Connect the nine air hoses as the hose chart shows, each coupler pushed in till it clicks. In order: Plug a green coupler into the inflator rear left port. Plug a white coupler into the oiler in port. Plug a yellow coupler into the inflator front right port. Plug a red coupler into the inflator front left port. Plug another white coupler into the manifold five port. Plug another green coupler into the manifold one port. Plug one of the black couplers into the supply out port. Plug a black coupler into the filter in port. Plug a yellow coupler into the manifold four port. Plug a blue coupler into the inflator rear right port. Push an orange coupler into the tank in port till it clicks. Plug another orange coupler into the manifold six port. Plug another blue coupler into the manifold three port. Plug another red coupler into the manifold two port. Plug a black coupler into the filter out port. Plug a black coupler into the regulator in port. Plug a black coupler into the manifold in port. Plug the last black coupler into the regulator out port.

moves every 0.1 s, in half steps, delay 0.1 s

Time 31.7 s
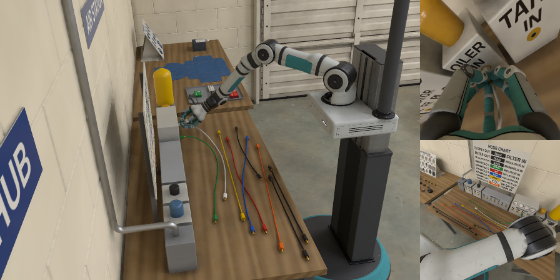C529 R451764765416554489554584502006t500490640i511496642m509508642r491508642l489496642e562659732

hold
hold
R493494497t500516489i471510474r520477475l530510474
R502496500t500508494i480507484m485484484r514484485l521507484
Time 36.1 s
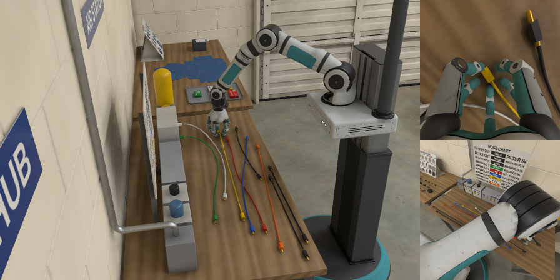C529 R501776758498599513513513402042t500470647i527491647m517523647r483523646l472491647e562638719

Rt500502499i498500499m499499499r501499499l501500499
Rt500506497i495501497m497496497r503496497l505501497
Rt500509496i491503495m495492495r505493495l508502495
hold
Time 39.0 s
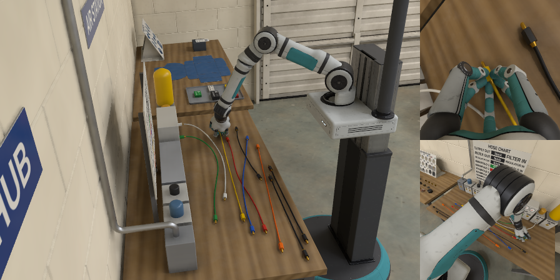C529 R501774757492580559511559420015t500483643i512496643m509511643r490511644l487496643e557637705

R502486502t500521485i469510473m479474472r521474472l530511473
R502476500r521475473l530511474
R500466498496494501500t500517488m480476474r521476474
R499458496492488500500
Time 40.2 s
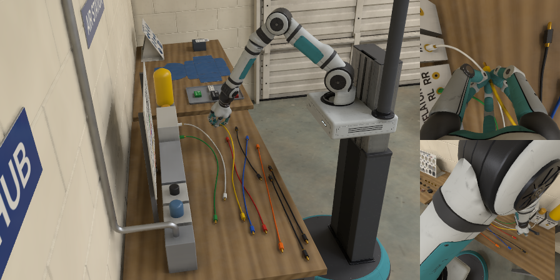C529 R497757747469590532546544423006t500490640i510496643m509507642r491507642l489495643e572617706

R484498450493450514500
R484500450494450518500
R481502451497450521500
R477504454499452523500
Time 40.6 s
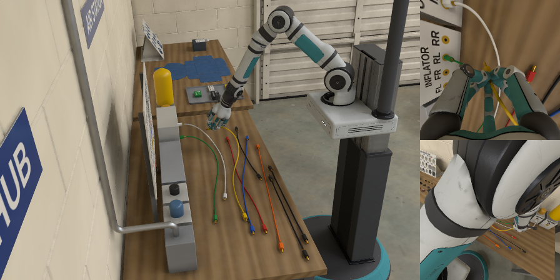C529 R492756734451586510570546445006t500490640i510496643m509507642r491507642l489495643e573616708

R474510457502454526500
R468512460505456530500
R463514465510460533500
R460516470512464534500
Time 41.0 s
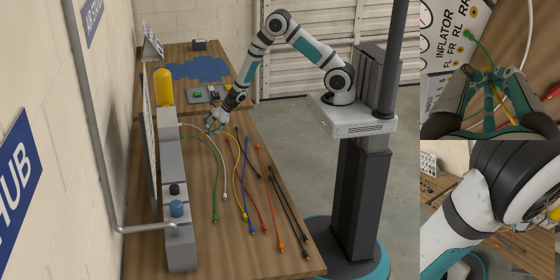C529 R486757726437577494575558468006t500490640i510496643m509507642r491507642l489495643e570620710

R458520477513470532500
R455522484513478528500
R456522488508488517500
R461518492502494508500
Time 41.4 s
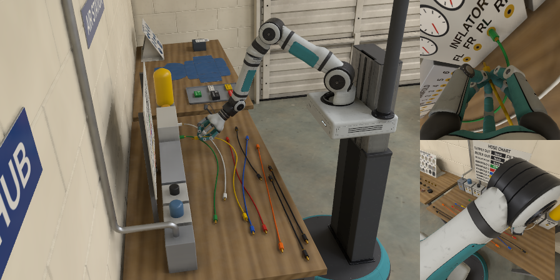C529 R475761719423561482563578494006t500490640i510496643m509507642r491507642l489495643e564631713

R472512494500498502500
R485506497
R494502499
hold
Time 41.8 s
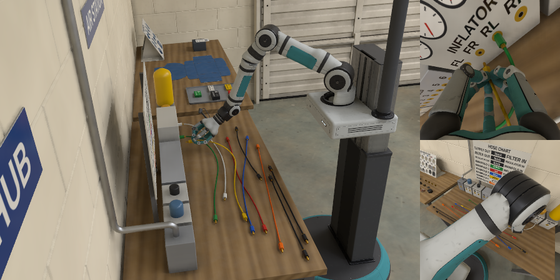C529 R468764718422559481561580497006t500490640i510496643m509507642r491507642l489495643e560636713

hold
hold
R502498498
hold
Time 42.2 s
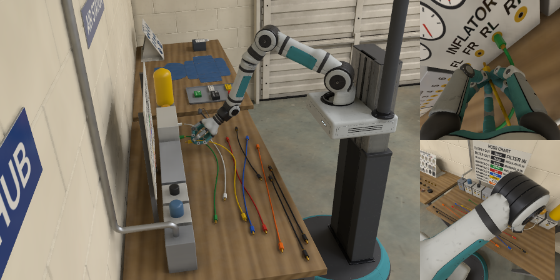C529 R468765718422559481561579497006t500490640i510496643m509507642r491507642l489495643e560637713

R502498500
hold
R496496501497502505500
R487494499492506510500
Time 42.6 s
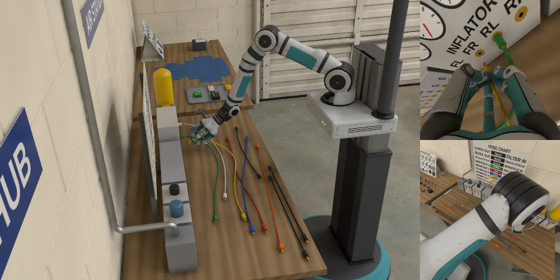C529 R468765718422559481561579497006t500490640i510496643m509507642r491507642l489495643e560637712

R482494500491508512500
R482494500491508512500
R483496498
R488500494
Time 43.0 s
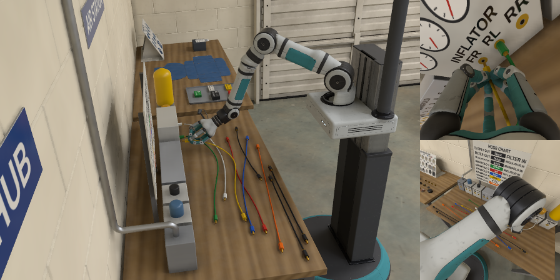C529 R464764718416551482553584488006t500490640i510496643m509507642r491507642l489495643e559640713

R493502495498500502500
R495502497
R497502497
R499502496
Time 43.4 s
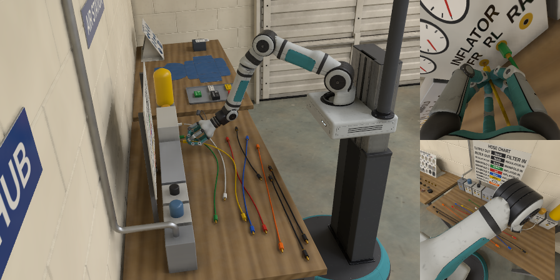C529 R462764717415550482552584487006t500490640i510496643m509507642r491507642l489495643e557642712

R497502497
R496498499
R492496500
R490496500
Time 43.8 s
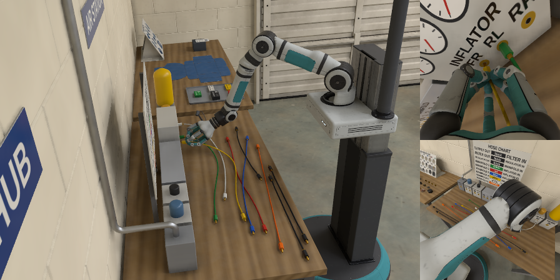C529 R461765717415550482552584487006t500490640i510496643m509507642r491507642l489495643e557643712

hold
hold
hold
R489496498
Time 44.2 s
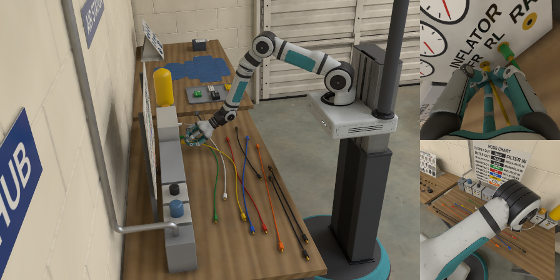C529 R460765717415550481553584487006t500490640i510496643m509507642r491507642l489495643e557643712

R483496498
R481496498
R477494497
R474494496
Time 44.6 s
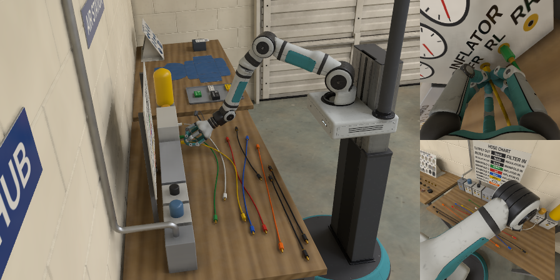C529 R459765717416550481553584487006t500490640i510496643m509507642r491508642l489496643e556644711

R474494496
R477494497
hold
hold
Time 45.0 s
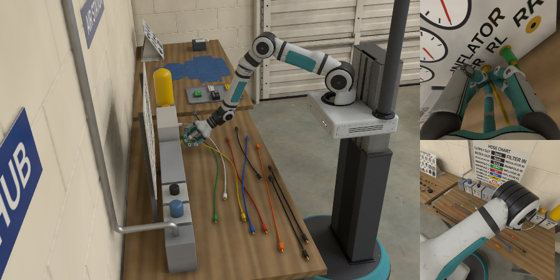C529 R457765717416551481553584487006t500490640i510496643m509507642r491508642l489496643e556644711

hold
R492494500t500513490i473509476m481479477r519479477l527509477
R502496502t500501498i489504491m491492491r509492491l511504491
R508498500t500486505i510497502m504510502r496510502l491498502
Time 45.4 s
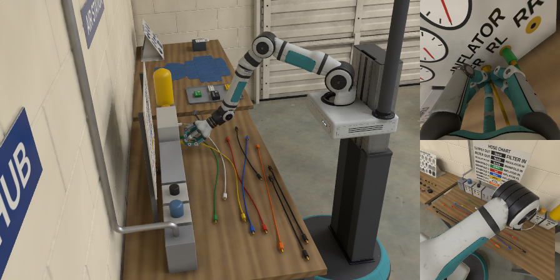C529 R458765717416551481553584487006t500490640i510496643m509507642r491508642l489496643e556644711

R513494501t500481506i518495504m509517504r492517504l483495504
R527482502t500482506i520495505m510519505r491519505l480495505
R540466505500502500500t500491502i513496503r493512503l487496503
R551452507501508494500i505499501m505508502r497504501l495499501
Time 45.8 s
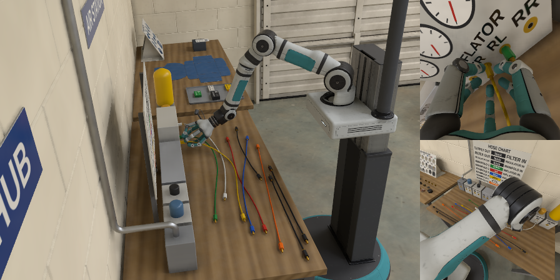C529 R460763717415550482552584487036t500472646i524492646m515520645r485521645l476492646e557642712

R553442506499516486500m502505501
R553438506495526477500i499500500m500501500r500499500l501500500
R551444509493536469500m498497500
R555458514490542467500
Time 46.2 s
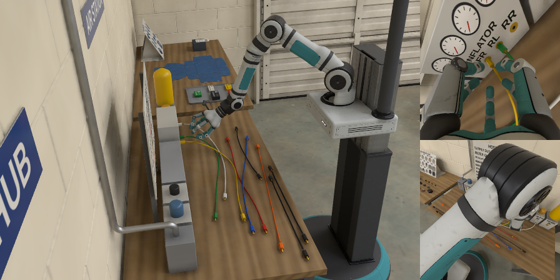C529 R472751719420560493560577477047t500470646i529491647m519528647r482525646l471491647e565626708

R557474518488542468500
R557486524487542468500
R556494528485544469500
R556502528483544469500
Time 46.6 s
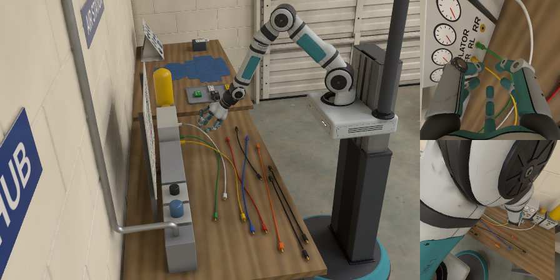C529 R485747724436577509564559451045t500470646i528490647m518525647r482525646l472491647e574613702

R552504529485544471500
R550506532487546470500
R550508530487546472500
R550508530488546474500
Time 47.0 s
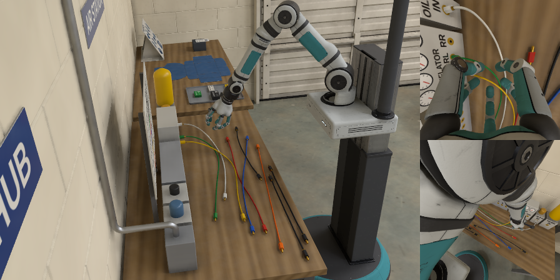C529 R496749730458589516554539426045t500470646i528490647m518525647r482525646l472491647e578609701

R547510528490546474500
R545516527487546472500
R541522526488546474500
R534526521486540476500
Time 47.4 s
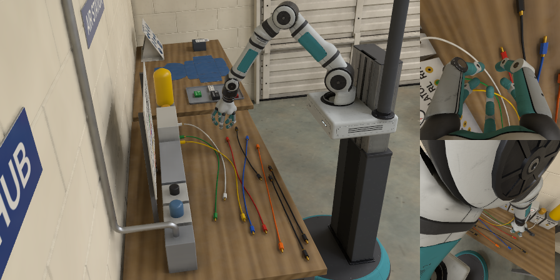C529 R507752736482597518531523408045t500470646i528490647m518525647r482525646l472491647e577610703

R526528517489532480500
R517532511493520487500
R510534506497512495500
R504526501
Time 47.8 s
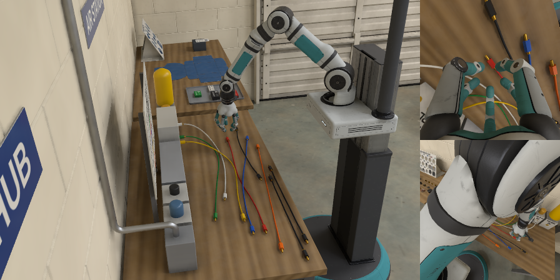C529 R512759739497599513514513402045t500470646i528491647m518525647r482525646l472491647e573616707

R502514500
R502504500
R502502500
hold
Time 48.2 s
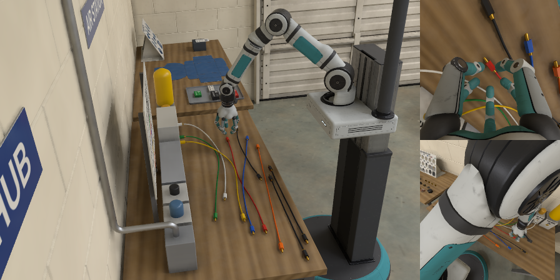C529 R512762739498599513513513402045t500470646i528490647m518525647r482525646l472491647e571619708

hold
hold
R503516497500498500500
R503534495500494500500
R501544494500492500500
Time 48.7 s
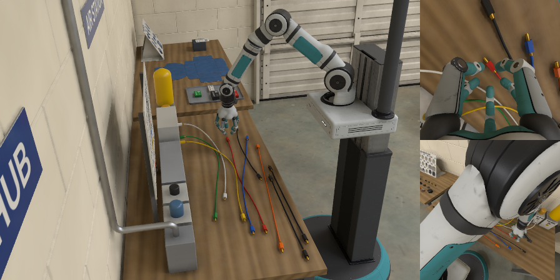C529 R512764739498599513513513402045t500470646i528490647m518525647r482525646l472491647e570620708

R501542494500494500500
R503538495
R504532499
R502522500
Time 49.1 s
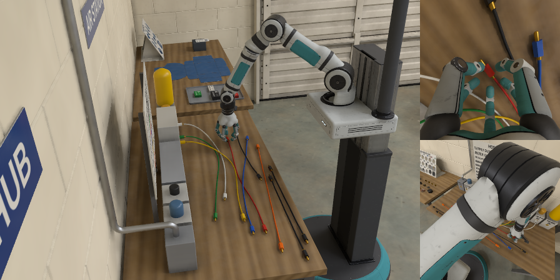C529 R512773738498599513517513402045t500470646i528490647m518525647r482525646l472491647e566626709

R500512500t500501500i498501500m498497499r501499500l502501500
R502508500t500499500i495502500m497495499r503496500l505502500
Ri495502500m497495500
Ri495502500m497496500r503496500l505502500
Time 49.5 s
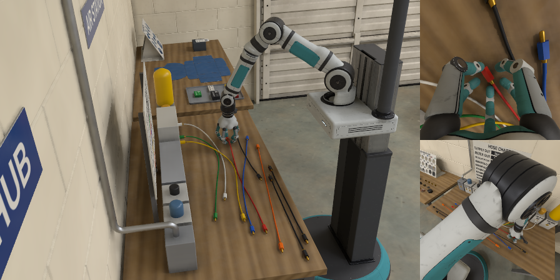C529 R512776738497599513517514402042t500469646i527491647m516522646r483524646l473491647e564628710

Ri499500499m499500500r501499500l501500499
Rt500503499i495501497m498498498r502497498l504501497
Rt500507498i492503496m496494496r504494497l508503496
Rt500507498i491503496m495493496r505493496l509503496
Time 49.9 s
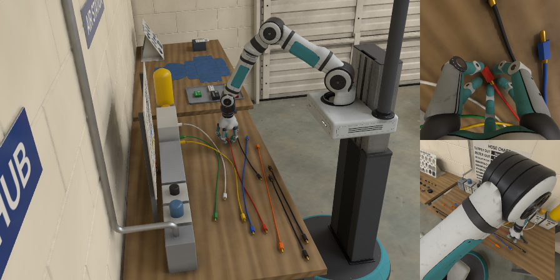C529 R512776738497599513517514402037t500468646i522493646m514519646r486520646l478493646e564628710

hold
Rt500506498i496501498
R505502497m498498499
R505500495511500502500
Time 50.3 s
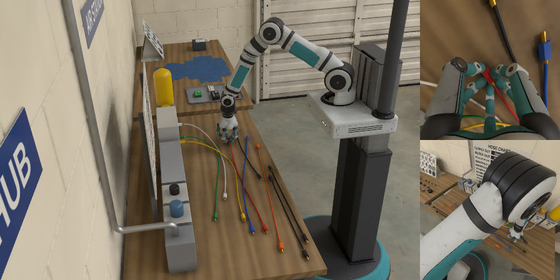C529 R512776738497599514517514402027t500471645i514495642m510514643r489515643l485495642e564628710

R506496492521500503500
R505492493528500504500m498497499r502497499l502500500
R503490493530500505500t500504499
R503492493530500505500i498501500l502501500
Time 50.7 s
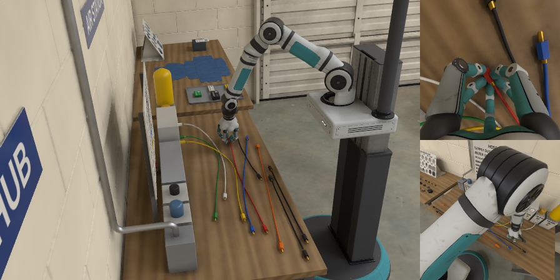C529 R512776738496596527517527405023t500475644i513495642m510513643r489514643l486495642e563627705

R503492493530500505500t500502500m497497499r502498499l502501499
R503494495532500507500i498501500r503498499l503501499
R501496496530500507500t500502500i498501500
R503498495526500506500i497501499m497497498r503497499l504502499
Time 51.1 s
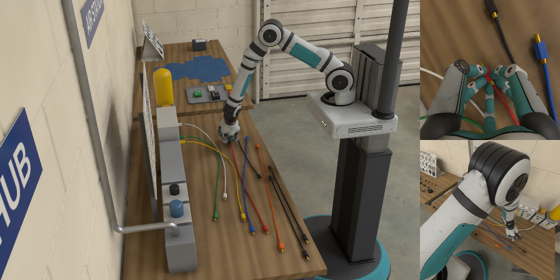C529 R512774737492588547516548414020t500478644i513496642m510512643r490513643l486495643e561627698

R501498496517500504500t500502500
Ri496501499m496496498
R502498500502500500500t500502500i496502499r504497498l504502498
Rl505502498
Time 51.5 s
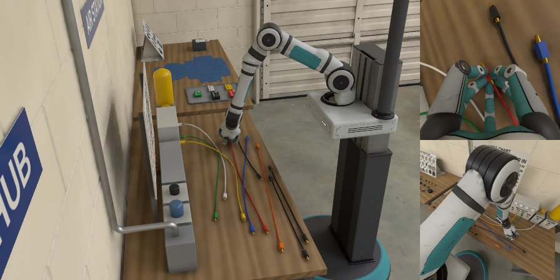C529 R512774736489580558514559421018t500480644i512495643m510511643r490512643l487495643e559630694

Ri496502498m495496498r504496498
Rt500502499i494503497m494495497r505495497l507503497
R502496502t500510495i483506489m488485489r512486490l517506489
R502494502t500520488i472510477m481476476r519476477l529510476
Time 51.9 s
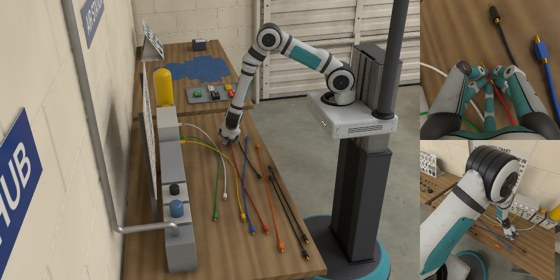C529 R512774736489580559514560421016t500481644i512496644m509511644r490511644l487495644e559630694

R502486502t500521486i468512471m478473471r522473472l533512470
R502478502t500517488i468512471
R500466500496496499500m478475472
R500456498489492498500l533513470
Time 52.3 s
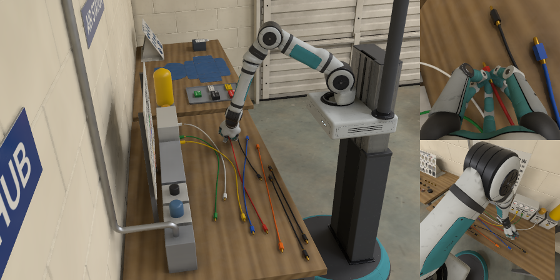C529 R512771736489580559514559421007t500489640i510495643m509507643r491508642l489495643e560628694

R495452495483482498500
R491454488477474497500
R483460479473466500500
R477466472472458504500
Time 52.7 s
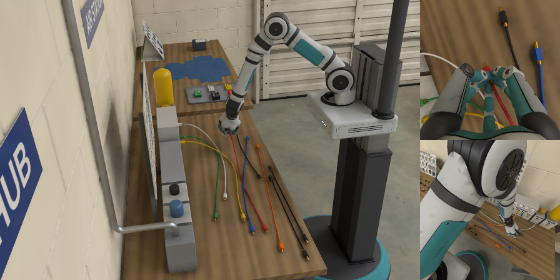C529 R511762735484587547525550417006t500489640i510495643m509507642r491507642l489495644e568618696

R474474467475454508500
R471482462480452511500
R468490460483450514500
R470496460485450516500
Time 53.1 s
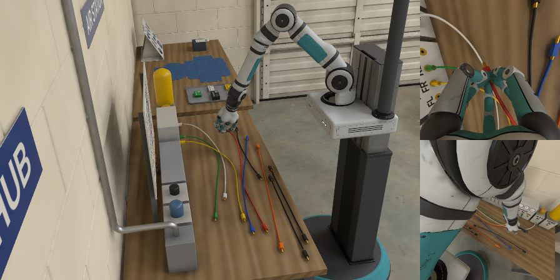C529 R505757728471592527547538420006t500489640i510495643m509507642r491507642l489495644e574612698

R470498460488452517500
R468500460488452521500
R465504463491454525500
R463506465494456528500
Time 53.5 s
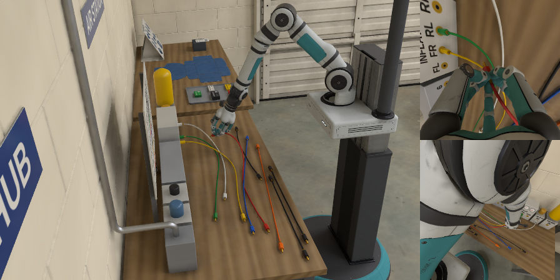C529 R498756719455589504569538438006t500489640i510495644m509507642r491507642l489495644e574612701

R461508466499456531500
R460512470504460536500
R457516475507464539500
R456518479511466540500
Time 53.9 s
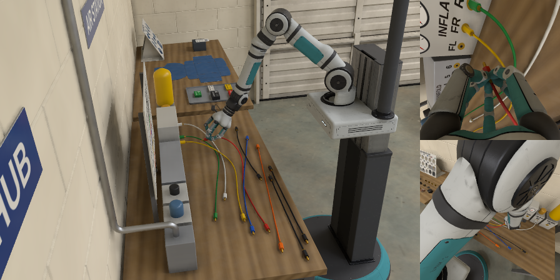C529 R487758710437576483576555465006t500489640i510495644m509507642r491507642l489495644e570619705

R457518483512474536500
R458520487513482528500
R458520489508488519500
R461520491
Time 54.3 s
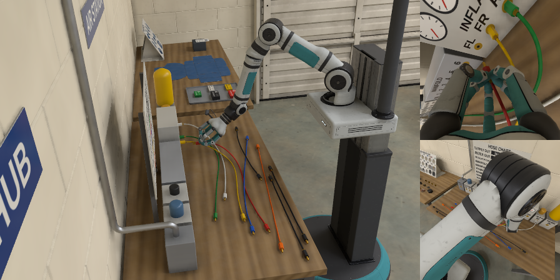C529 R477761706424560475564575485006t500489640i510495644m509507642r491507642l489495644e562630708

R472514496
R483506498
R494502499
hold
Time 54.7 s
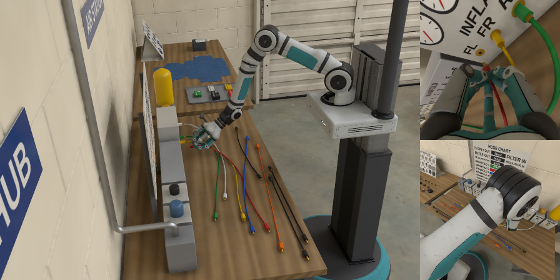C529 R470764705422557474562578487006t500489640i510495644m509507642r491507642l489495644e559635708

hold
hold
hold
hold
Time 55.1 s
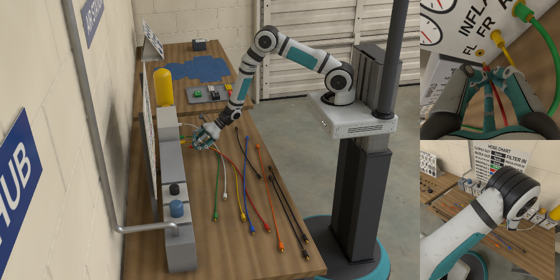C529 R470765705422557474562578487006t500489640i510495644m509507642r491507642l489495644e559636708

hold
hold
hold
hold
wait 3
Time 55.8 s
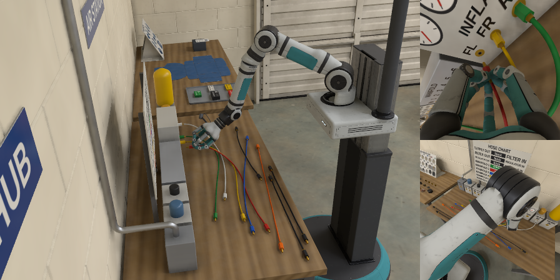C529 R470765705422557474562578487006t500489640i510495644m509507642r491507642l489495644e559636708

hold
R492496500497502503500
R482494500495504503500
R480494501495506503500
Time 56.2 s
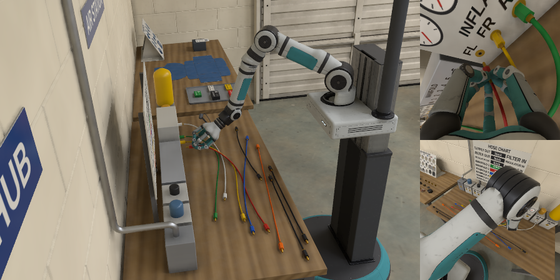C529 R469764705422557474561578486006t500489640i510495644m509507642r491507642l489495644e558636708

R482496500495506503500
R485498497
R487500497
R493502495500500502500
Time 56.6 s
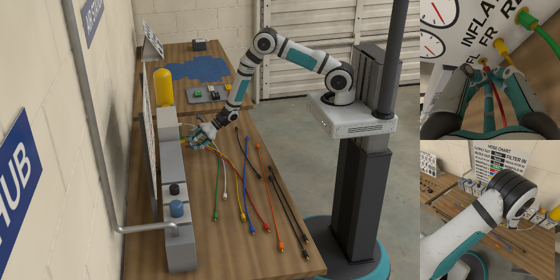C529 R465764705420554475559578481006t500489640i510495644m509507642r491507642l489495644e557638707

R497502497
R499502496
R497500497
R495500497
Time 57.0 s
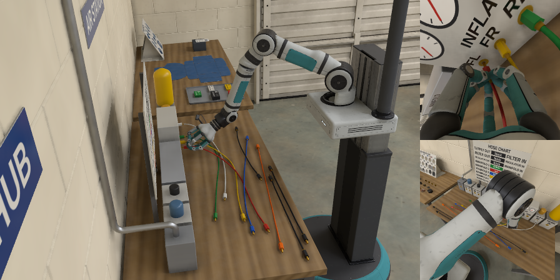C529 R463765704419554475558579481006t500489640i510495644m509507642r491507642l489495644e556640706

R494498499
R494498499
R491496498
R492496500
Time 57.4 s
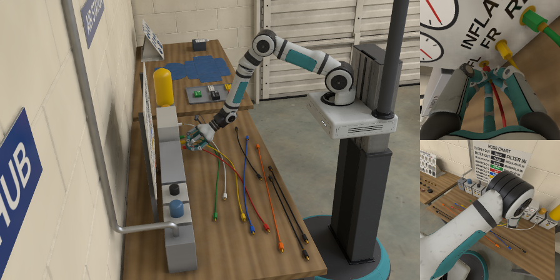C529 R462765703419554475558579481006t500490640i510495643m509507642r491507642l489495644e556640706

R494498499
hold
hold
hold
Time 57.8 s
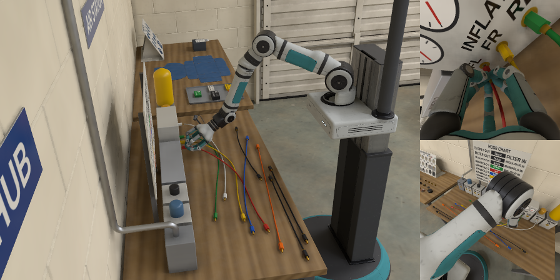C529 R461765703419554475558579481006t500490640i510495644m509507643r491507642l489495644e556640706

hold
hold
R491498498
R485498495
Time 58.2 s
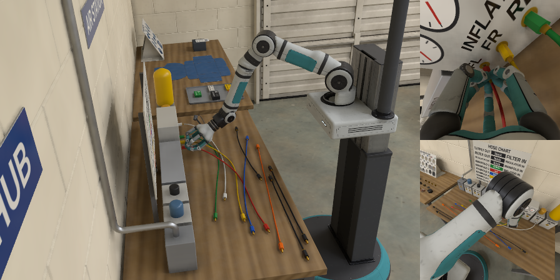C529 R461765703419554475558579481006t500490640i510495644m509507643r491507642l489495644e556640706

R481496496
R476496495
R474494496
R477494497
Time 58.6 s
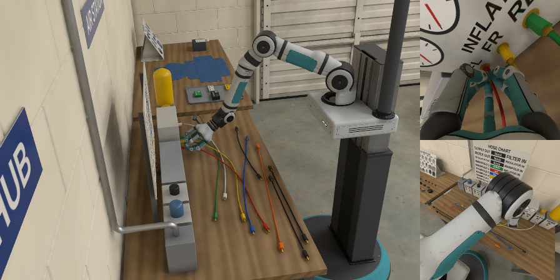C529 R460765703420554475559579481006t500490640i510495643m509507643r491508642l489495644e556641705

R479494497
R479494497m478475472
R479494497
hold
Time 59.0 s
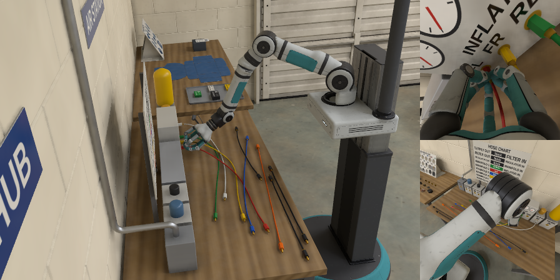C529 R459764703420555475559578481006t500490639i510496643m509507643r491508642l489495644e555641705

hold
R491496498t500512492i471510475m480478476r519478477l529511474
R502496502t500500499i488505490m490492491r509492492l513505490
R506496501t500485506i510498501m503510502r496510502l491498501
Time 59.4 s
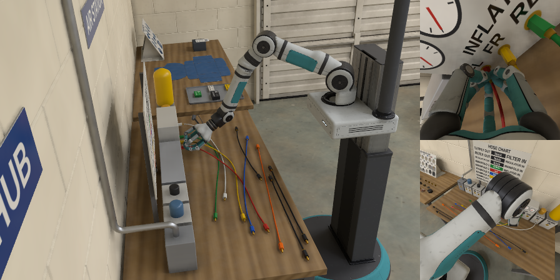C529 R459764703420554475559578481006t500490640i510495643m509507643r491508642l489495644e556641705

R513494501t500481507i518496503m509517504r491517504l482496503
R527482502t500483506i520495504m509519505r490518505l480495504
R540468505498502498500i513496503m507513503r493512503l487496502
R549452507488512494500i505498501m503505501r498504501l495499500
